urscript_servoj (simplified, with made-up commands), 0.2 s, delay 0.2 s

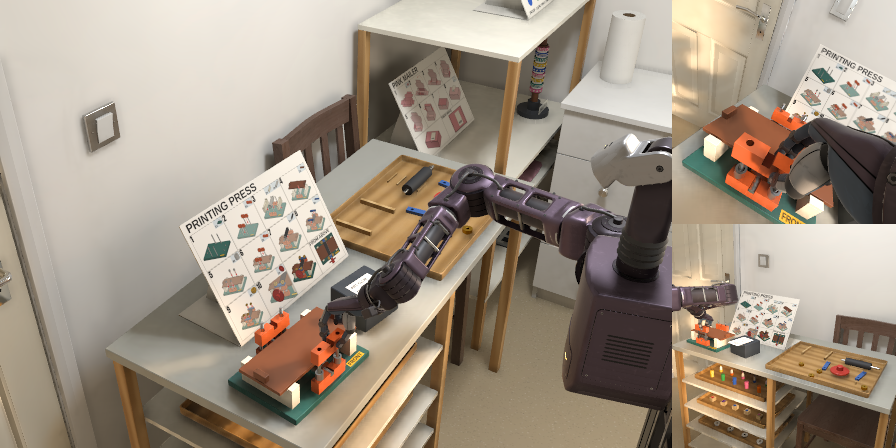R joints 87 36 -109 107 34 -65 117, 558 -73 116, 17 26 -95, 94 -34 7, 16, tips 12 25 104, 19 54 105, 5 53 105, -8 36 47, -18 35 43. Torso joints 636. Base. Camera 216 1029 1153, 24 -80 -55, -96 -29 0
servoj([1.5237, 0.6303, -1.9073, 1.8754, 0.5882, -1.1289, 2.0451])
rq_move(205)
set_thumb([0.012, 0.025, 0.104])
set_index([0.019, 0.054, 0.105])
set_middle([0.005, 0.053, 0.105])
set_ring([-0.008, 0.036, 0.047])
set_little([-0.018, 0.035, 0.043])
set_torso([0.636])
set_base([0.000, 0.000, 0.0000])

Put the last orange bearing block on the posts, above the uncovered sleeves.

servoj([1.5072, 0.6246, -1.9097, 1.8626, 0.5731, -1.1235, 2.0495])
rq_move(252)
set_thumb([0.013, 0.035, 0.101])
set_index([0.019, 0.048, 0.103])
set_middle([0.005, 0.048, 0.103])
set_ring([-0.008, 0.036, 0.046])
